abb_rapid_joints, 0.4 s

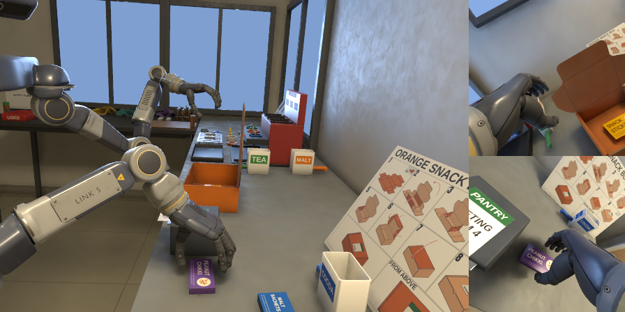R joints 50 63 -72 99 44 -79 32, 553 -210 820, 0 -1 -100, 100 9 0, 65, tips 15 7 124, 21 86 125, 4 87 125, -12 87 122, -27 86 110. L joints 37 61 18 87 50 -103 -27, 536 424 1050, 51 -29 -81, -82 13 -56, 62, tips 15 -8 125, 21 -86 126, 4 -86 126, -12 -86 121, -27 -88 109. Torso joints 441. Base. Camera 569 -824 1204, 6 97 -25, 100 -4 6
T_ROB_R: MoveAbsJ [50.1,62.6,-71.8,98.5,43.5,-78.9,32.4], vmax, fine, tool0;
T_ROB_R: g_MoveTo 64.7;
T_ROB_R: Set_thumb [15.4,6.7,124.5];
T_ROB_R: Set_index [21.0,85.9,125.4];
T_ROB_R: Set_middle [4.0,86.9,125.5];
T_ROB_R: Set_ring [-12.1,87.4,121.8];
T_ROB_R: Set_little [-27.2,85.7,109.8];
T_ROB_L: MoveAbsJ [36.9,61.3,18.0,86.6,49.9,-102.7,-27.4], vmax, fine, tool0;
T_ROB_L: g_MoveTo 62.3;
T_ROB_L: Set_thumb [14.8,-8.4,124.6];
T_ROB_L: Set_index [20.5,-85.9,125.9];
T_ROB_L: Set_middle [4.2,-85.6,125.6];
T_ROB_L: Set_ring [-12.4,-86.3,121.3];
T_ROB_L: Set_little [-27.1,-88.1,109.0];
Set_torso [440.9];
Set_base [0.0,0.0,0.0];

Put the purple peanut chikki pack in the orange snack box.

T_ROB_R: MoveAbsJ [50.6,59.3,-74.1,97.8,40.0,-76.5,32.8], vmax, fine, tool0;
T_ROB_R: g_MoveTo 30.6;
T_ROB_R: Set_thumb [15.4,18.1,124.5];
T_ROB_R: Set_index [21.0,72.0,125.4];
T_ROB_R: Set_middle [4.0,72.4,125.5];
T_ROB_R: Set_ring [-12.1,71.3,121.8];
T_ROB_R: Set_little [-27.3,72.0,109.2];
T_ROB_L: MoveAbsJ [36.8,61.3,18.0,86.6,49.9,-102.6,-27.4], vmax, fine, tool0;
T_ROB_L: g_MoveTo 62.5;
T_ROB_L: Set_thumb [14.9,-8.5,124.6];
T_ROB_L: Set_index [20.5,-85.7,125.9];
T_ROB_L: Set_ring [-12.4,-86.1,121.3];
T_ROB_L: Set_little [-27.2,-88.1,109.0];
Set_base [0.0,0.2,0.0];
